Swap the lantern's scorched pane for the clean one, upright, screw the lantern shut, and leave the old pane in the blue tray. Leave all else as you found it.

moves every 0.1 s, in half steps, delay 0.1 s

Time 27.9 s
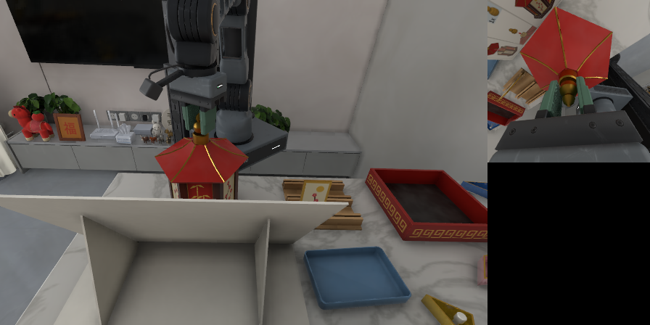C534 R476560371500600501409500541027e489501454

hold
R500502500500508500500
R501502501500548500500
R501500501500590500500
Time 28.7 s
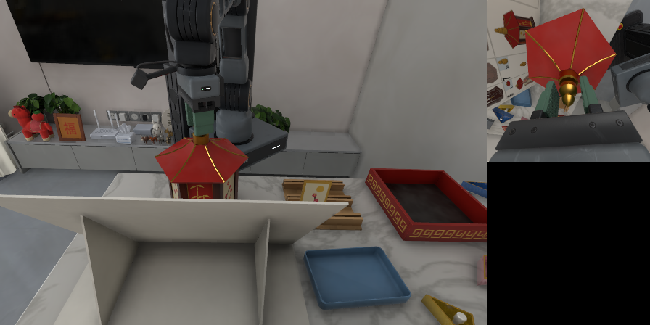C534 R476560371500600501466499594037e489501454

R500500500501618501500
R500500500500616500500
R500500500500616500500
R500500500500618500500
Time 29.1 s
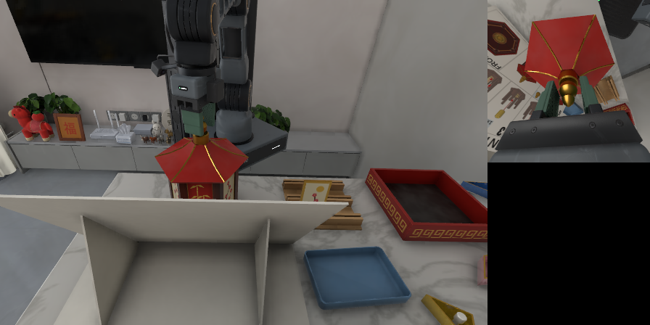C534 R476560371500600501547499588037e489501454

R500500500501618501500
R500500500501618501500
R500500500500616500500
R500500500500616500500
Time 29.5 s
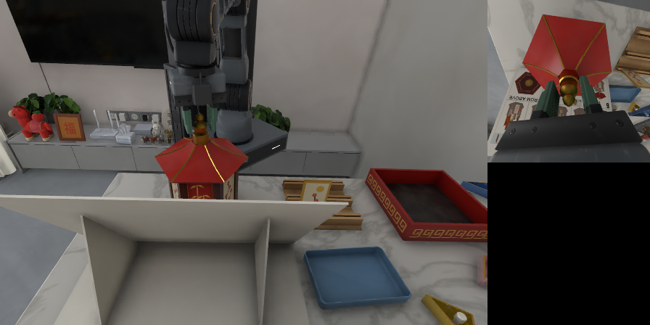C534 R476560371500600502597499523037e489501454

R500500500500618500500
R500500500501618501500
R500500500501616501500
R500500500500616500500
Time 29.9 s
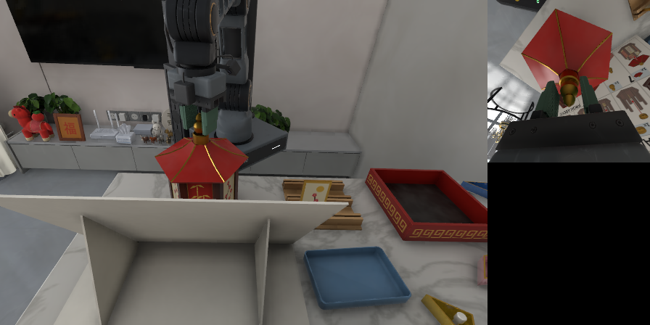C534 R476560371500600502582501443037e489501454

R500500500500618500500
R500500500500618500500
R500500500500618500500
R500500500501616501500
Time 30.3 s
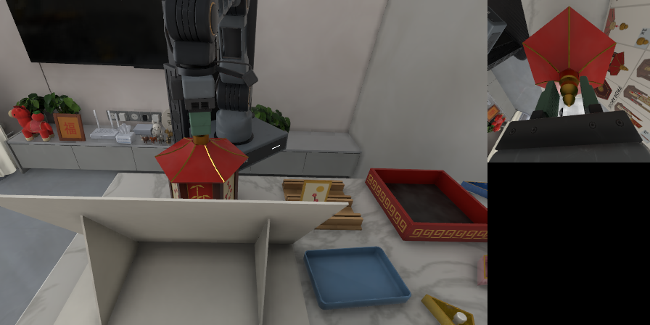C534 R476560371501600501512501401037e489501454

R500500500501616501500
R500500500499610501481
R500500500499572501500
R500498500500528500500
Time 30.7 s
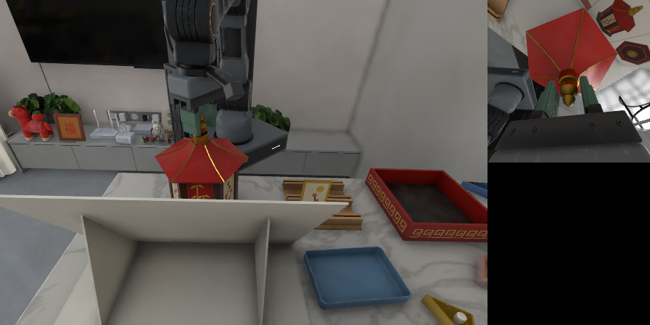C534 R476560371501600501437501422037e489501454

hold
R500500500
hold
hold
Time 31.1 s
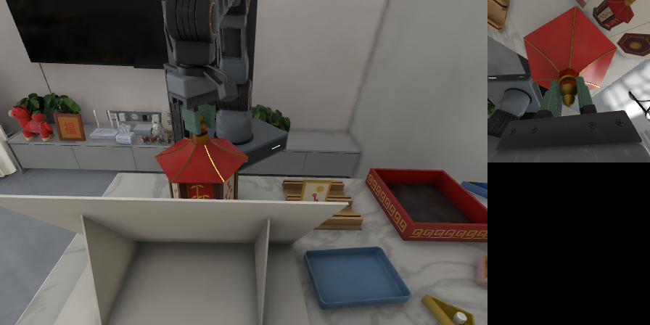C534 R476560371501600501434501425027e489501454

hold
R500500500500452500500
R500500500500406500500
R500500500500384500500
R501500501500384500500
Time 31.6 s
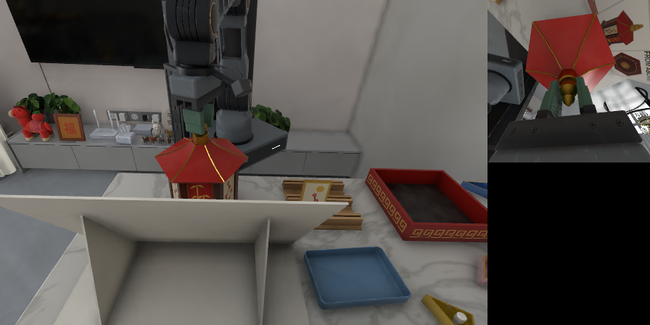C534 R476560371501600501471501404027e489501454

R501500501499384499500
R501500501500382497500
R501500501500382500500
R500500503500384500500
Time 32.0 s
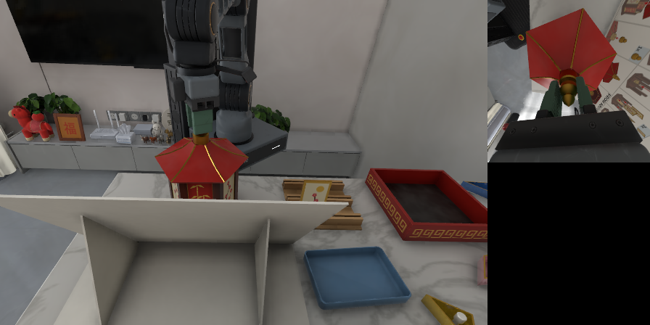C534 R476560371500600501560501420027e489501454

R500500503500384500500
R500500503501382499500
R500500503501382499500
R500500503501382499500
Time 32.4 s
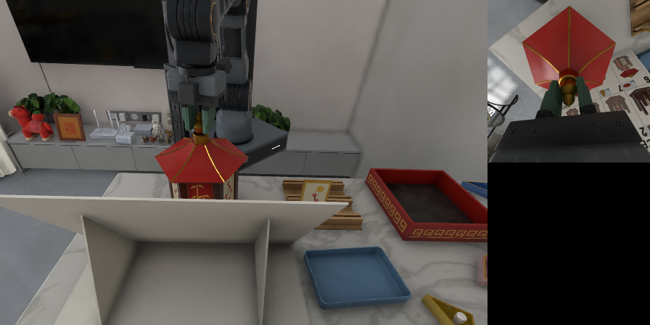C534 R476560371500600501598500482027e489501454

R500500503500382497500
R500500503500382497500
R500500503501384499500
R499500501501384499500
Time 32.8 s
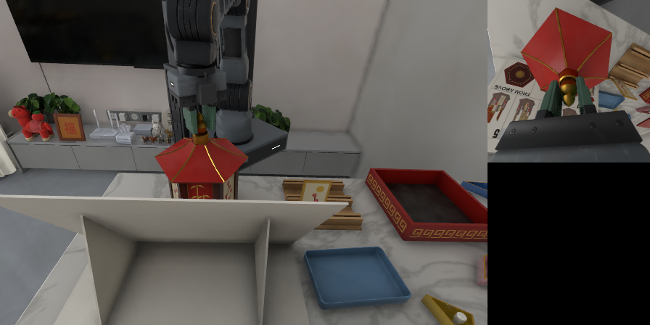C534 R476560371500600501579499561027e489501454

R499500501501382499500
R499500501500382500500
R499500501500382500500
R499500501500384500500
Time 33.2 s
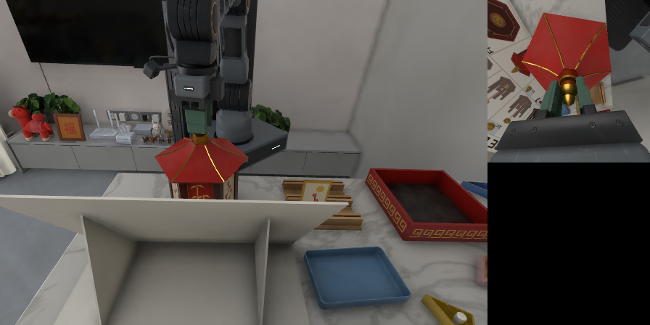C534 R476560371500600501507499600027e489501454

R499500501500384500500
R499500501501382499500
R499500501501382499500
R500500500500390500500
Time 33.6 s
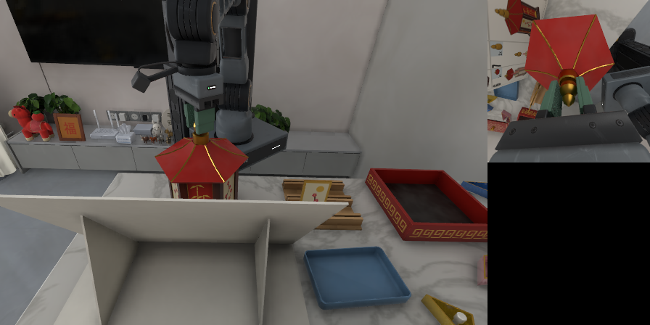C534 R476560371500600501423499563027e489501454

R500498500500430500500
R500496500
R500492500500496500500
R500490500
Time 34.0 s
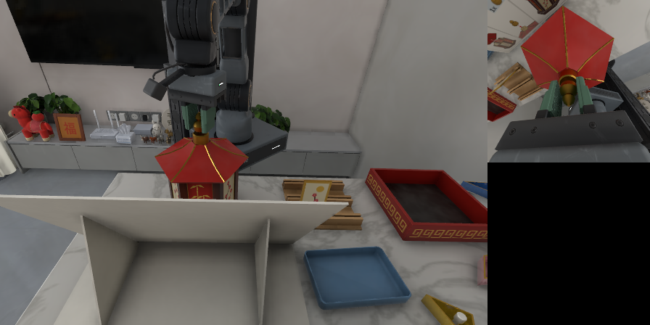C534 R476560371500600501407500537027e489501454

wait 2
R500498500
hold
R500496500
R500484500
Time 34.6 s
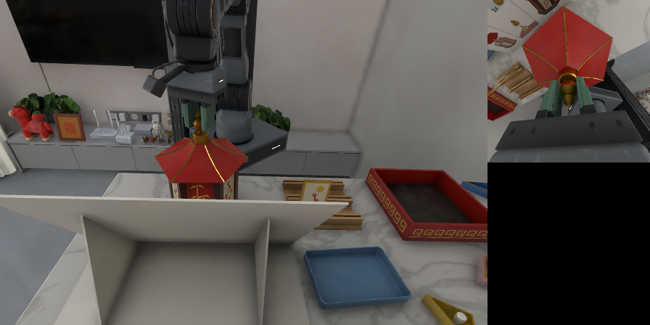C534 R476558371500600501407499537027e489501454

R499468496499504499500
R488456481494518500500
R478454463492536500500
R463468447489560499500
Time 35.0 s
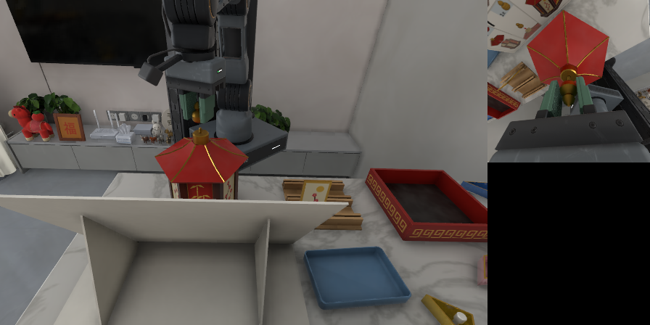C534 R475553370500600499409500542027e488501454

R451488437486578499500
R441512437487588498500
R438530443489592497500
R437546451492594494500
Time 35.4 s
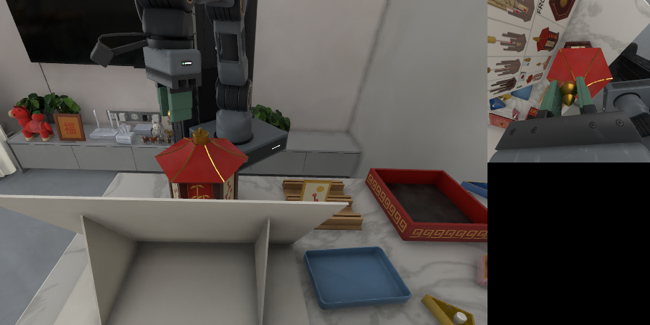C534 R466550358499600491441506581027e485505445

R438558459492594491500
R438572470495594491500
R439582480496594493500
R442592490499594490500
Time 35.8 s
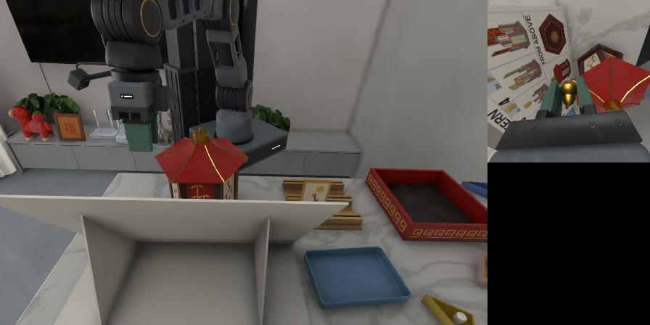C534 R453561349497599489505512599027e480510436

R445602501502594490500
R451610512505590490500
R458614522506584492500
R469616531509574492500
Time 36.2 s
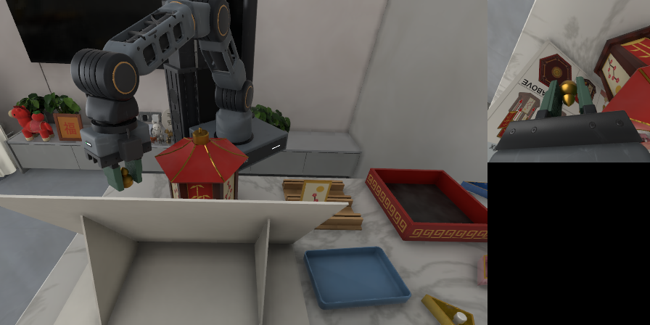C534 R442582349497600492566508574027e474515430

R478612536510562493500
R489598529507542496500
R495578518503524497500
R500554508501510499500
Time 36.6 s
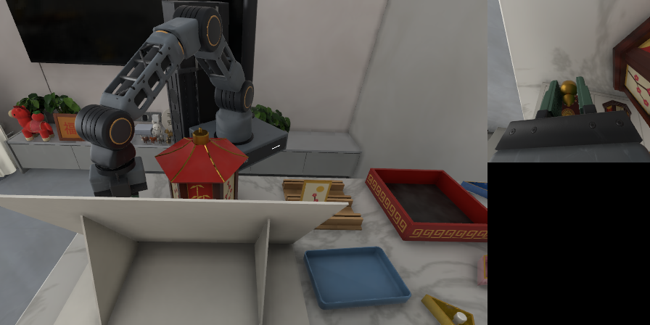C534 R437605355499600500592501539027e469520426

R500534503
R500518500
R500512500500500500523
hold
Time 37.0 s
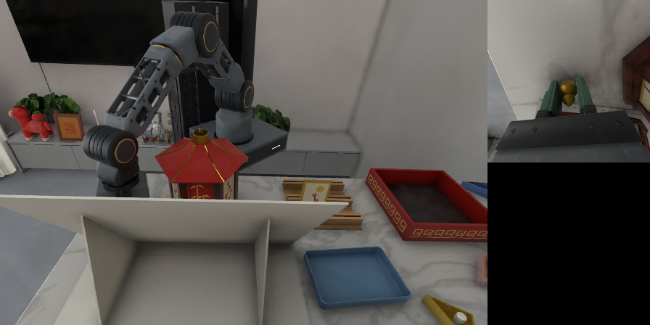C534 R436614356500600500594500534027e468523424

R500502500
hold
hold
hold
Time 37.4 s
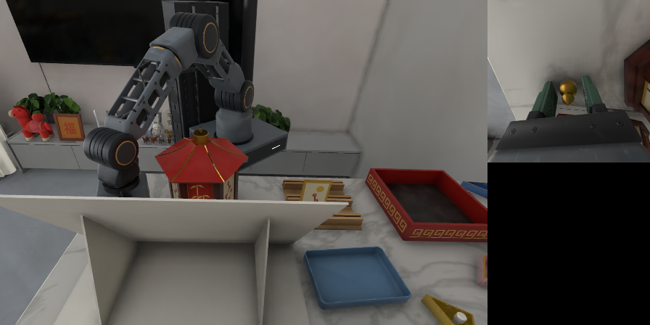C534 R436615356500600500594500534049e467523423

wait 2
R500484500
R501464501
R501440501
R500422500500496503510
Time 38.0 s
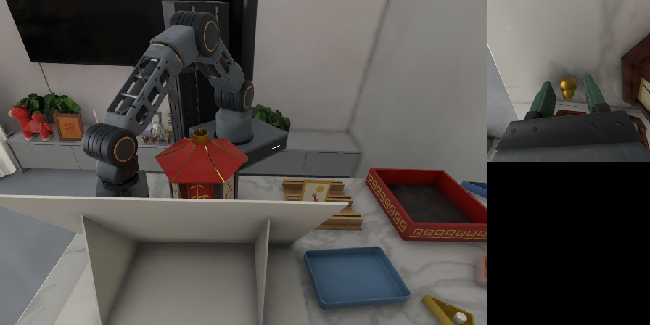C534 R436611356500600500594500534050e468522425

R499398501504484507500
R501382504508472515500
R504370504510454523500
R508368506514440530500
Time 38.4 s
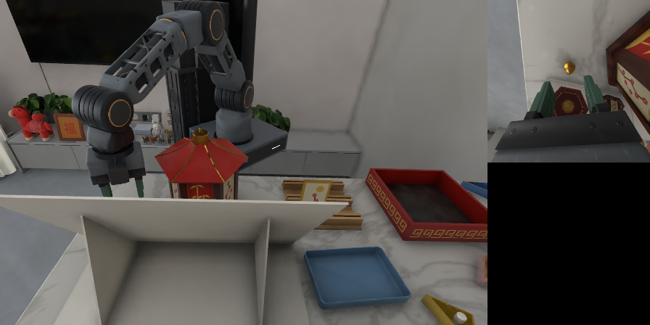C534 R436591357495600502590504544053e472516430

R514366509517432536500
R521368511518428538500
R537374515518426538500
R556386520518428535500
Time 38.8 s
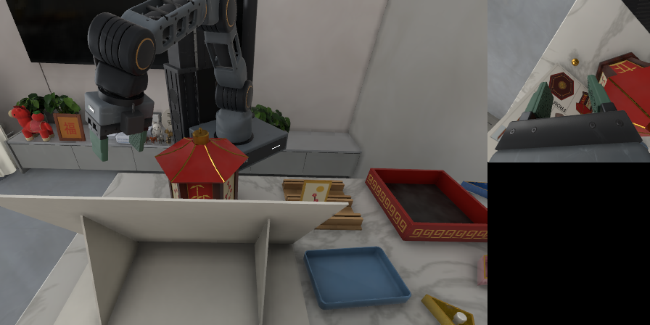C534 R439564358469595504557515580060e480509437

R581408530518428535500
R599432535517428536500
R611464540517430536500
R614492540515434535500
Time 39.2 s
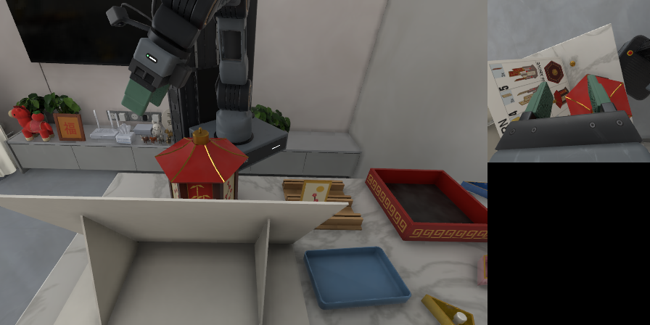C534 R455544364446584492505512599060e490501452

R600520533513450526500
R579538525509466516500
R543550512504482507500
R514550504501492501500
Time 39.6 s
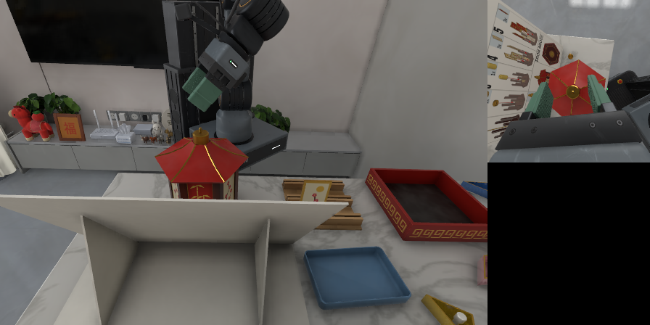C534 R475546371436574477466500594060e494499466

R500534500
hold
R500502500
R500500500500500500500
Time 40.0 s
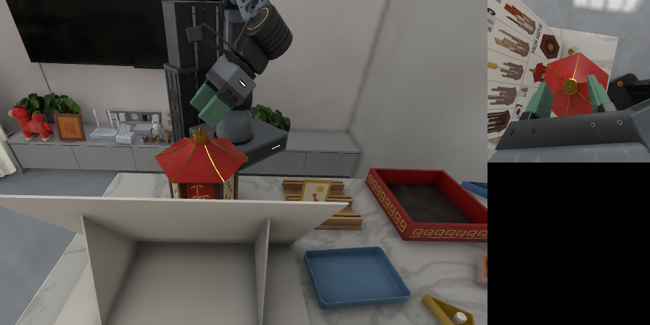C534 R477553372437573475462499593060e494498466

R499504499
R494518497
R488534492
R485542492
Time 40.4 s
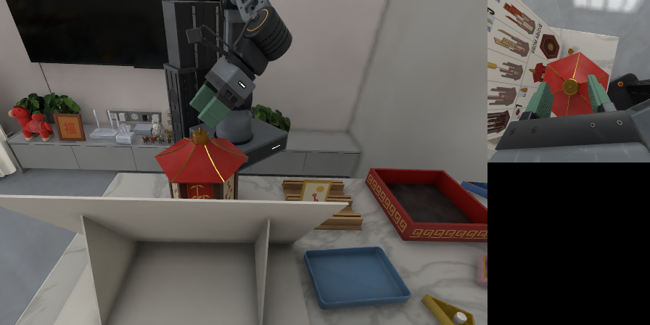C534 R476555371437573475462499593060e494499465

R486542494499500501460
R488532495
R492522497
R496510498
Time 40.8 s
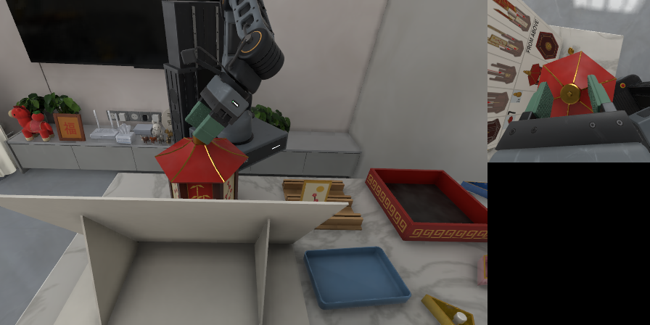C534 R474562370436572474462500593060e494499462

R500504500
hold
hold
hold
